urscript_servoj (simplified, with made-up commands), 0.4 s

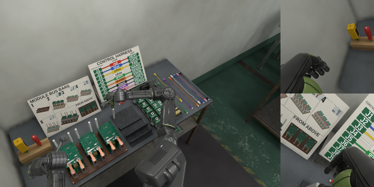R joints 122 83 -114 111 62 -81 69, 453 -468 198, 0 1 -100, 77 -64 0, 12, tips 15 28 125, 15 66 125, 6 43 74, -10 40 66, -21 39 60. L joints 119 24 -86 85 80 -94 67, 538 78 381, 0 0 -100, -99 -14 0, 65, tips 15 -6 124, 21 -87 125, 4 -87 125, -13 -87 122, -28 -90 109. Torso joints 401. Base. Camera 92 278 1339, 13 -62 -78, -96 -27 5
right: servoj([2.1335, 1.4440, -1.9951, 1.9415, 1.0886, -1.4163, 1.1979])
right: rq_move(224)
right: set_thumb([0.015, 0.028, 0.125])
right: set_index([0.015, 0.066, 0.125])
right: set_middle([0.006, 0.043, 0.074])
right: set_ring([-0.010, 0.040, 0.066])
right: set_little([-0.021, 0.039, 0.060])
left: servoj([2.0694, 0.4102, -1.4988, 1.4797, 1.3983, -1.6471, 1.1763])
left: rq_move(81)
left: set_thumb([0.015, -0.006, 0.124])
left: set_index([0.021, -0.087, 0.125])
left: set_middle([0.004, -0.087, 0.125])
left: set_ring([-0.013, -0.087, 0.122])
left: set_little([-0.028, -0.090, 0.109])
set_torso([0.401])
set_base([0.000, 0.000, 0.0000])

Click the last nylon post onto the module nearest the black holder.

right: servoj([2.0540, 1.5094, -2.0262, 1.9375, 1.0147, -1.3088, 1.1899])
right: set_middle([0.006, 0.044, 0.074])
left: servoj([2.0687, 0.4108, -1.4991, 1.4789, 1.3978, -1.6464, 1.1748])
left: rq_move(80)
left: set_little([-0.027, -0.089, 0.109])
set_base([0.000, 0.000, 0.0005])
